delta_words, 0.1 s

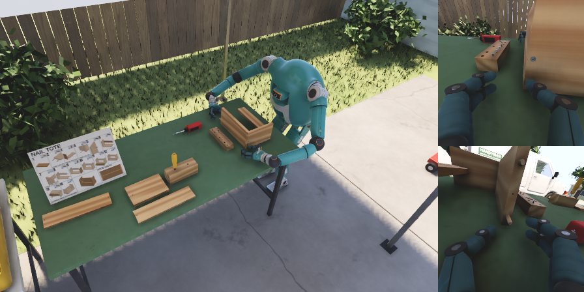R 65 1338 1743, 30 15 -94, -90 -28 -33, 48, tips 0 -33 145, 12 32 146, -12 32 146. L 248 1326 1401, -64 25 72, 75 4 66, 49, tips 0 33 145, 12 -33 146, -12 -33 146. Base. Camera 1359, 3 68 73, 100 -5 0

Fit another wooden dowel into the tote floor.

R left 5 up 2 away 4 tipaway 1 open 1t500499500i500501500m500501500 L right 0 tipaway 0 open 1t500500500i500499500m500500500 B500500500
